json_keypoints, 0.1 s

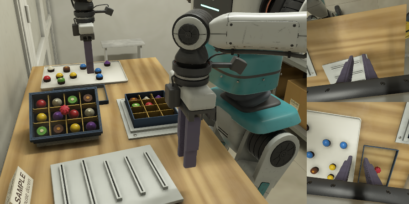R 455 -281 75, -1 1 -100, 15 99 1, 37. L 385 339 87, 0 0 -100, 16 99 0, 28. Base. Camera 647 807 475, -33 -83 -45, -93 37 0
{"right": {"points": [455.8, -281.6, 194.7, 450.6, -308.9, 74.5, 459.4, -252.5, 74.9]}, "left": {"points": [385.1, 338.7, 206.8, 389.1, 362.5, 86.8, 381.7, 315.2, 86.7]}, "base": [0.0, 0.0, 0.000]}

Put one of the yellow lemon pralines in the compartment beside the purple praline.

{"right": {"points": [478.9, -329.1, 193.7, 474.3, -357.2, 73.6, 483.0, -300.7, 73.7]}, "left": {"points": [384.9, 338.7, 206.7, 389.0, 362.5, 86.8, 381.6, 315.3, 86.6]}, "base": [-0.2, 0.0, 0.000]}
